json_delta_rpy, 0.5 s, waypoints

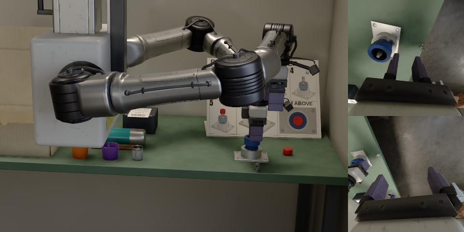R 521 24 274, 0 0 -100, 0 -100 0, 94. L 502 253 101, 0 0 -100, 0 -100 0, 33. Camera 328 -1500 675, -5 96 -28, 100 5 2

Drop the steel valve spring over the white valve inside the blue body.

{"right": {"position": {"x": 0.0, "y": -0.1, "z": -0.4}}, "left": {"position": {"x": 3.6, "y": -52.1, "z": -41.9}, "rotation": {"roll": -0.1, "pitch": 0.0, "yaw": 0.1}}}
